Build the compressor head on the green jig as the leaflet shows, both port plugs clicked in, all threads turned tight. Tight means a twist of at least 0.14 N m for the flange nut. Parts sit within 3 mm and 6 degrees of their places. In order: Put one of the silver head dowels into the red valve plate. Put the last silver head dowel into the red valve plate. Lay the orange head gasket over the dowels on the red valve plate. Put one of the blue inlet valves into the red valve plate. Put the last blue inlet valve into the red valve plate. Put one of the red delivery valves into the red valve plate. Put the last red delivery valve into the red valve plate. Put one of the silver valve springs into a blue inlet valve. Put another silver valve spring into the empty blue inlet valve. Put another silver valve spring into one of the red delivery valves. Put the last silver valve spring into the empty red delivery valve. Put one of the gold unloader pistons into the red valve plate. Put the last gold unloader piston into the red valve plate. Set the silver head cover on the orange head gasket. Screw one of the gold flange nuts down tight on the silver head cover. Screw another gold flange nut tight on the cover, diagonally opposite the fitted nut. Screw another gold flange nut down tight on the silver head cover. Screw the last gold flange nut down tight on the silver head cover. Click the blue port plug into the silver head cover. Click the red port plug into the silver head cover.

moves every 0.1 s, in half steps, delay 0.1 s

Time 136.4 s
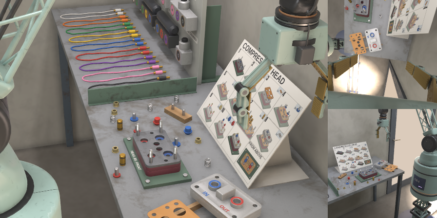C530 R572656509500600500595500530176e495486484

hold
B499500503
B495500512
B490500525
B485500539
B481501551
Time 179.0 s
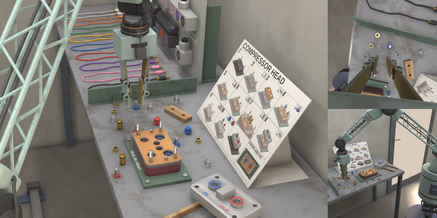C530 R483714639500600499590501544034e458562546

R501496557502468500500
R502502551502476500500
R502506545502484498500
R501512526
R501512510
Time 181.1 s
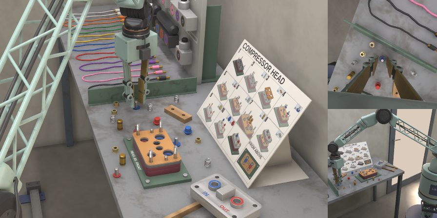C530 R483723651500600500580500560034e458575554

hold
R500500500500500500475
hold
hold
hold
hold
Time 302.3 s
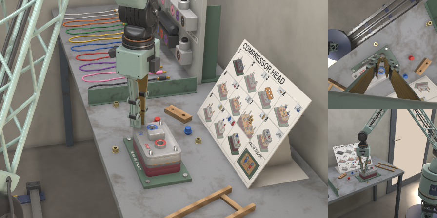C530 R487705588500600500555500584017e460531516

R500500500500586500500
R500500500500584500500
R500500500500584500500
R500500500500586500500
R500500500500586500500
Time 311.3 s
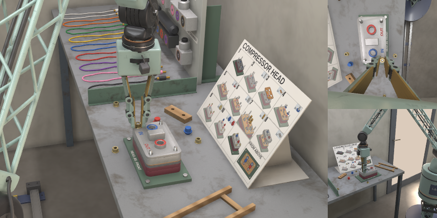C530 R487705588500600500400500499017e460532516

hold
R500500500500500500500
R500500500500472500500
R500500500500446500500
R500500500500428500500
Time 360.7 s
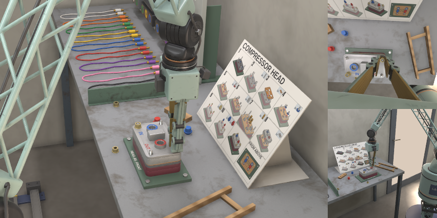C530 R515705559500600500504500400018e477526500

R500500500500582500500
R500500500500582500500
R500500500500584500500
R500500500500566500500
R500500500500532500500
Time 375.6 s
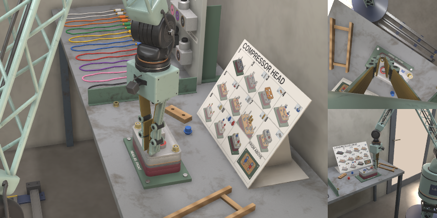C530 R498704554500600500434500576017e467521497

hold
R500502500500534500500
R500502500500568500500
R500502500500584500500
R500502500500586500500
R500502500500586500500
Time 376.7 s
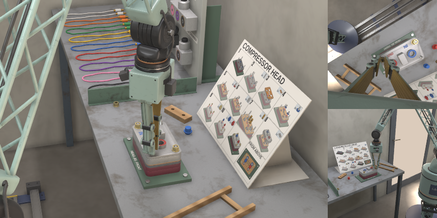C530 R498704554500600500549500587017e467521497

R500502500500586500500
R500502500500586500500
R500502500500586502500
R500500500500586502500
R500502500500586500500
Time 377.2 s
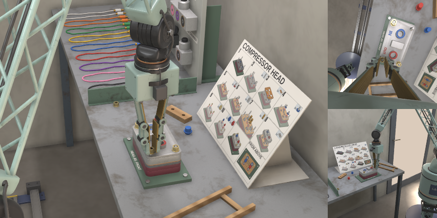C530 R498704554500600500596500528017e467521497

R500502500500586500500
R500502500500586500500
R500502500500586500500
R500502500500584500500
R500500500500584502500
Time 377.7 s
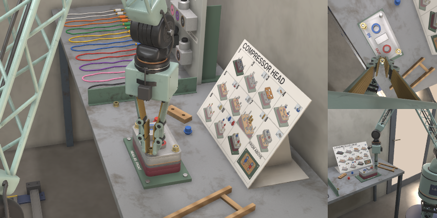C530 R498704554500600500588500453017e467521497

R500500500500586502500
R500500500500586500500
R500500500500584500500
R500500500500582500500
R500500500500584500500
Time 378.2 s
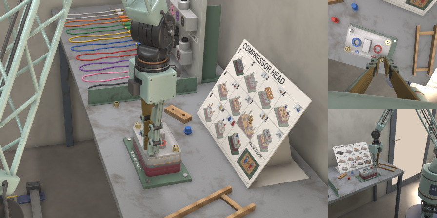C530 R498704554500600500531500405017e467521497

R500500500500584500500
R500500500500586500500
R500500500500586500500
R500500500500584500500
R500500500500584500500
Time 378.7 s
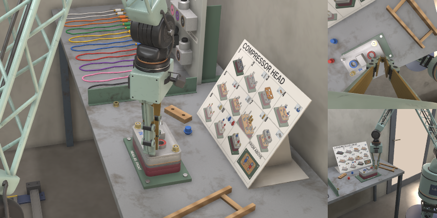C530 R498704554500600500456500410017e467521497

R500500500500584500500
R500500500500584500500
R500500500500586500500
R500500500500582500500
R500500500500562500500
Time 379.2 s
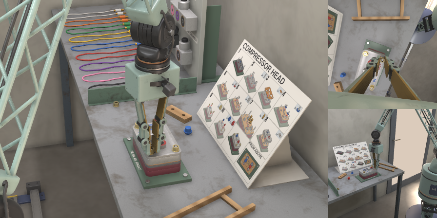C530 R498704554500600500406500467017e467521497

R500500500500540500508
R500500500500514500500
R500500500500490500500
R500500500500460500500
R500500500500438500500
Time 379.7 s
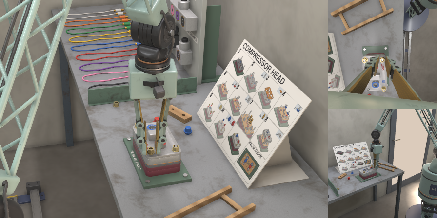C530 R498705554500600500401500484025e467521497

R500500500500424500500
R500500500500418500500
R500500500500414500500
R500500500500414500500
R500500500500414500500
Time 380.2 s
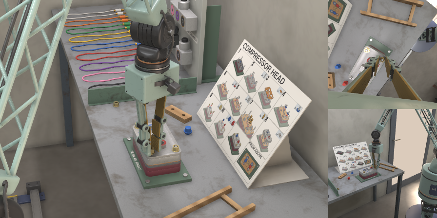C530 R498705554500600500436500423025e467521497

R500500500500416500500
R500500500500416500500
R500500500500416500500
R500500500500414500500
R500500500500414500500
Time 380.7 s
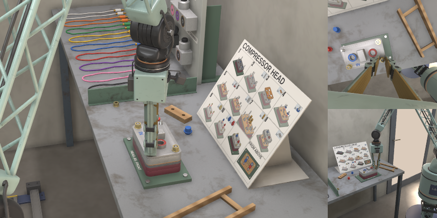C530 R498704554500600500508500400025e467521497

R500500500500416500500
R500500500500416500500
R500500500500416500500
R500500500500416500500
R500500500500416500500
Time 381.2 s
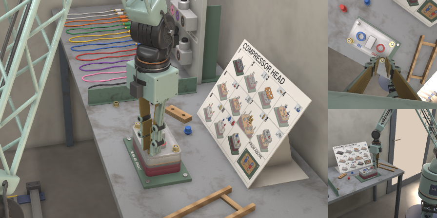C530 R498704554500600500575500434025e467521497

R500500500500414500500
R500500500500414500500
R500500500500416500500
R500500500500416500500
R500500500500414500500
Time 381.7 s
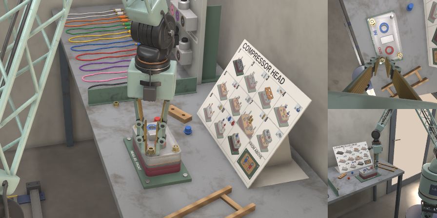C530 R498704554500600500600500505025e467521497

R500500500500414500500
R500500500500416500500
R500500500500416500500
R500500500500416500500
R500500500500414500500
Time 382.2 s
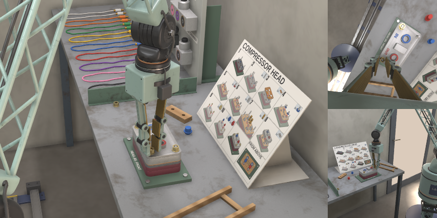C530 R498704554500600500568500574025e467521497

R500500500500414500500
R500500500500416500500
R500500500500416500500
R500500500502416500500
R500500500502414500500
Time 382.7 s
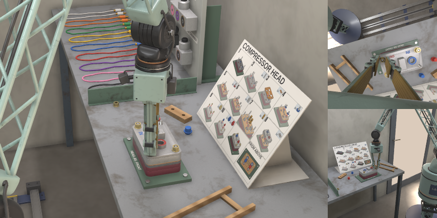C530 R498705554500600500497500600025e467521497

R500500500500420500500
R500500500500438500500
R500500500500460500490
R500500500500486500500
R500500500500510500500
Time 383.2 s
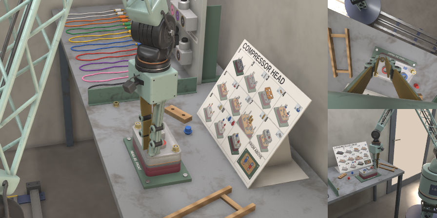C530 R498704554500600500445500583025e467521497

R500502500500540500500
R500500500500562500500
R500500500500578500500
R500500500500584500497
R500500500500584500500
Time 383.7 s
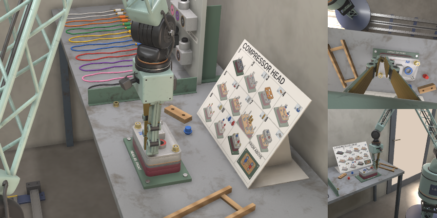C530 R498705554500600500489500599017e467521497

R500500500500584500500
R500500500500584500500
R500500500500584500500
R500500500500586500500
R500500500500586500500
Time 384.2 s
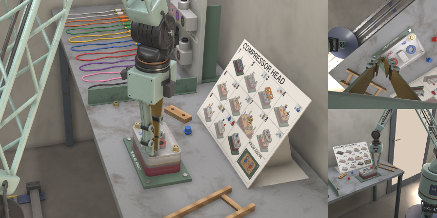C530 R498705554500600500561500579017e467521497

R500500500500584500500
R500500500500584500500
R500500500500584500500
R500500500500586500500
R500500500500586500500
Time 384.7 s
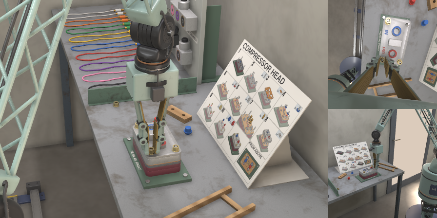C530 R498705554500600500599500514017e467521497

R500500500500584502500
R500500500500584502500
R500500500500586500500
R500500500500584500500
R500500500500584500500
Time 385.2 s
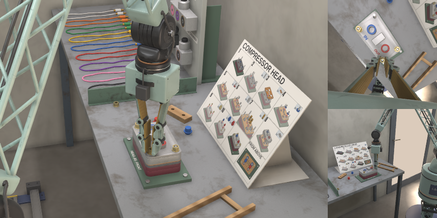C530 R498705554500600500581500441017e467521497

R500500500500584500500
R500500500500586500500
R500500500500586502500
R500500500500586502500
R500500500500584500500
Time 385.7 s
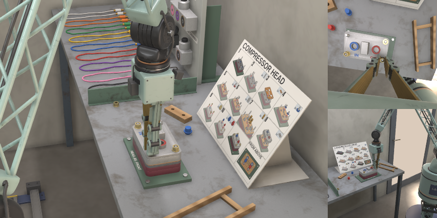C530 R498705554500600500516500401017e467521497

R500500500500584500500
R500500500500584500500
R500500500500584500500
R500500500500584500500
R500500500500586500500
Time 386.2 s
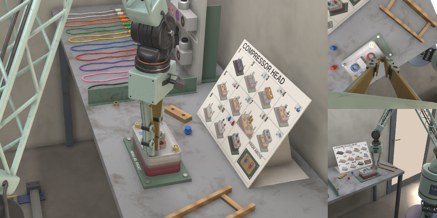C530 R498705554500600500443500418017e467521497

R500500500500586500500
R500500500500584500500
R500500500500584500500
R500500500500574500500
R500500500500544500500
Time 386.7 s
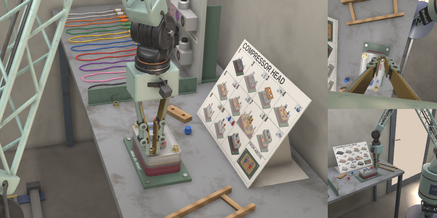C530 R498705554500600500402500480017e467521498

hold
hold
R500500500500494500508
R500500500500484500500
R500500500500462500500
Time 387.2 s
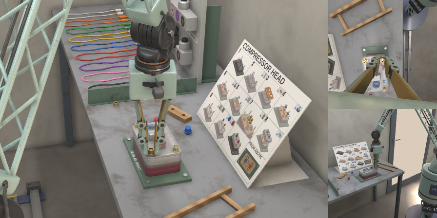C530 R498705554500600500401500490017e467521498

R500500500500440500500
R500500500500424500500
R500500500500418500500
R500500500500416500500
R500500500500414500500
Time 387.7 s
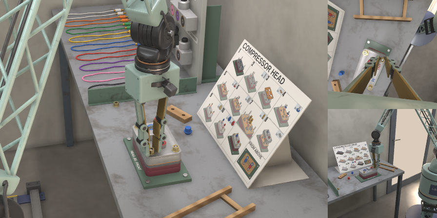C530 R498705554500600500424500435025e467521498

R500500500500414500500
R500500500500416500500
R500500500500416500500
R500500500500416500500
R500500500500414500500
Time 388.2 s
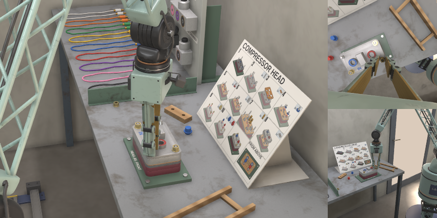C530 R498705554500600500491500400025e467521498

R500500500500414500500
R500500500500416500500
R500500500500416500500
R500500500500416500500
R500500500500416500500
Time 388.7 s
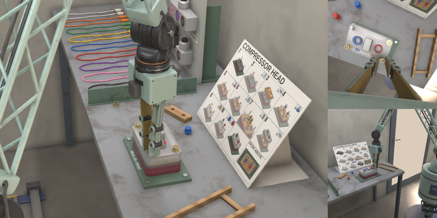C530 R498705554500600500563500422025e467521497

R500500500500416500500
R500500500500414500500
R500500500500414500500
R500500500500416500500
R500500500500416500500
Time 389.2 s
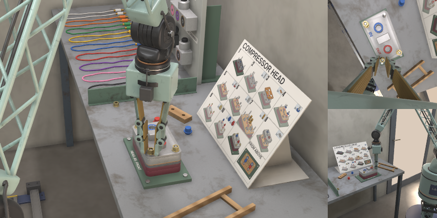C530 R498705554500600500599500489025e467521497

R500500500500414500500
R500500500500414500500
R500500500500416500500
R500500500500416500500
R500500500500414500500
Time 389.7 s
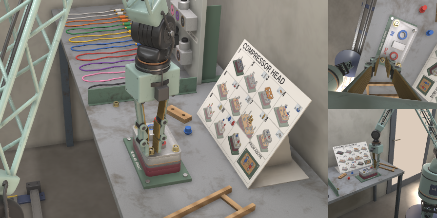C530 R498705554500600500579500561025e467521498

R500500500500414500500
R500500500500416500500
R500500500502416500500
R500500500502416500500
R500500500500416500500
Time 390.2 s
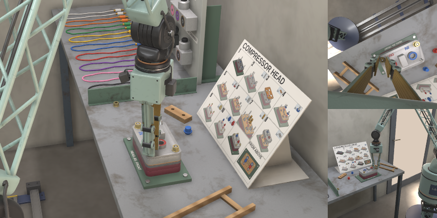C530 R498705554500600500514500599025e467521497

R500500500500414500500
R500500500500418500500
R500500500500436500500
R500500500500458500490
R500500500500484500500
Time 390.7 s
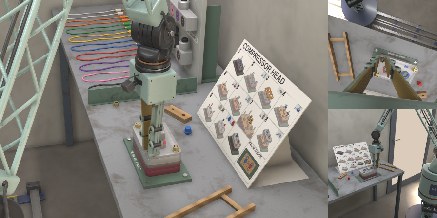C530 R498705554500600500449500586025e467521498

R500500500500508500500
R500500500500538500500
R500500500500560500500
R500500500500576500497
R500500500500582500500
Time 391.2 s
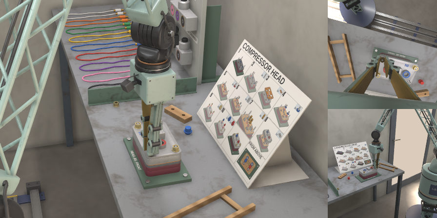C530 R498705554500600500472500596017e467521498

R500500500500586500500
R500500500500586500500
R500500500500586500500
R500500500500584500500
R500500500500584500500
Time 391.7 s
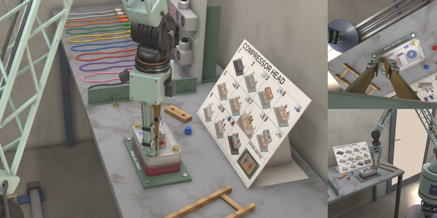C530 R498705554500600500547500588017e467521497

R500500500500586500500
R500500500500586500500
R500500500500584500500
R500500498500584500500
R500500498500586500500
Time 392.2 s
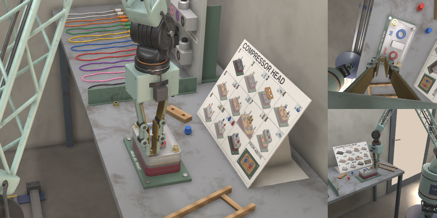C530 R498705554500600500595500530017e467521498

R500500498500586502500
R500500500500584502500
R500500500500584500500
R500500500498586500500
R500500498500586500500
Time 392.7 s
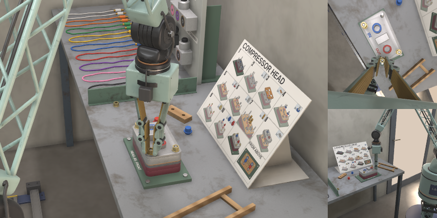C530 R498705554500600500589500455017e467521498

R500500498500584500500
R500500500500584500500
R500500500500584502500
R500500500500586502500
R500500500500586500500
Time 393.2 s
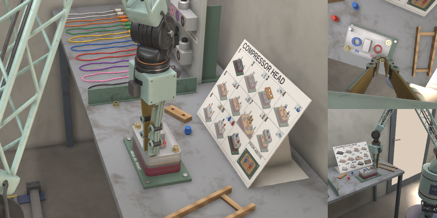C530 R498705554500600500533500405017e467521498

R498500500500586500500
R498500500500584500500
R500500500500584500500
R500500500500586500500
R500500500500586500500
